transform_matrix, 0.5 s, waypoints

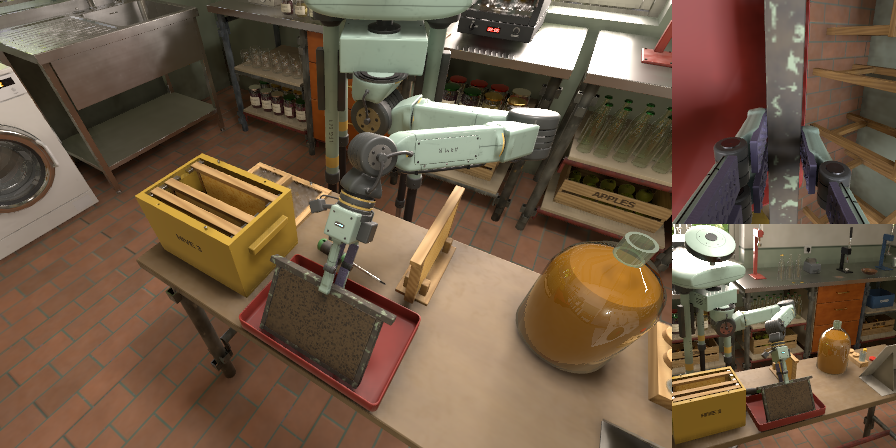R 700 -66 154, 50 -24 -83, 75 -36 56, 21. Base. Camera 1078 -5 686, -70 -9 -71, -12 99 -1
matrix: 0.433 0.748 0.502 0.700 0.901 -0.359 -0.243 -0.066 -0.001 0.558 -0.830 0.154; gripper: 0.021
base: 0.000 0.000 0.000

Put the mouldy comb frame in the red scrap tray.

matrix: 0.433 0.748 0.503 0.702 0.901 -0.358 -0.243 -0.066 -0.002 0.558 -0.830 0.148; gripper: 0.012
